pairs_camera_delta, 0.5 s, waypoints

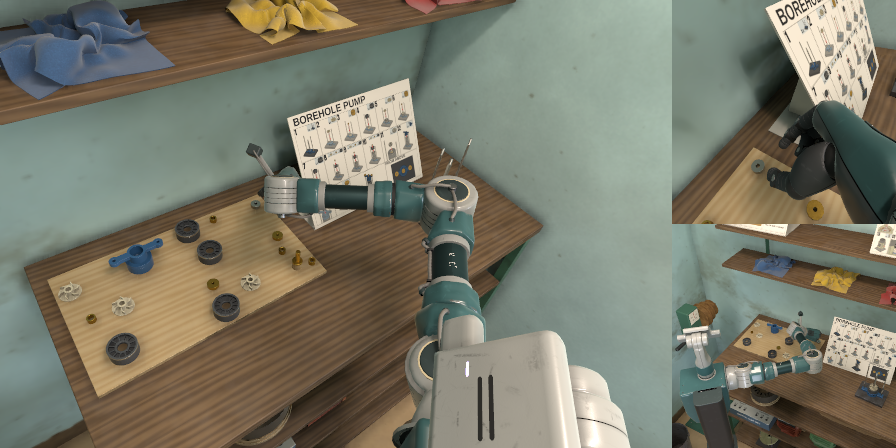R -165 -87 1095, -59 20 78, 61 -52 59, 15, tips 15 26 124, 15 68 126, 6 44 74, -10 40 66, -21 39 59. Base. Camera 886, 12 -68 -72

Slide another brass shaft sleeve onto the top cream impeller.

position x=-134 y=+59 z=+40 rotation rx=+1.5 ry=-8.2 rz=-8.4 grip=-1 thumb thumb_x=+0 thumb_y=+0 thumb_z=+0 index index_x=+0 index_y=+0 index_z=+0 middle middle_x=+0 middle_y=+0 middle_z=+0 ring ring_x=+0 ring_y=+0 ring_z=+0 little little_x=+0 little_y=-1 little_z=+0 | base forward=+0 left=+0 turn_left=+0.0
